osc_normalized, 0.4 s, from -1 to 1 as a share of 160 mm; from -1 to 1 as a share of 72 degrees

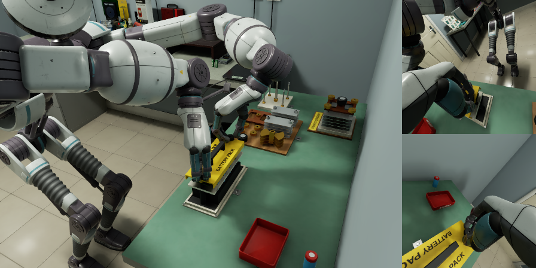R 724 -109 137, -1 -1 -100, 46 -89 1, 16, tips 23 40 153, 34 77 155, 8 76 154. L 731 82 137, 1 1 -100, 74 68 1, 16, tips 21 -40 152, 33 -76 155, 9 -77 154. Base. Camera 1040 -680 674, -40 74 -54, 89 45 -5

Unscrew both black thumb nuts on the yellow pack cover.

[-0.001, -0.009, 0.003, 0.000, -0.003, 0.567, 0.99, 0.000, 0.000, 0.000, -0.002, -0.008, -0.006, 0.000, 0.000, 0.000, -0.007, 0.003, 0.002, -0.005, 0.001, 0.569, 0.98, 0.000, 0.000, 0.000, 0.000, 0.000, 0.000, 0.000, 0.000, 0.000, 0.000, 0.000, 0.000]
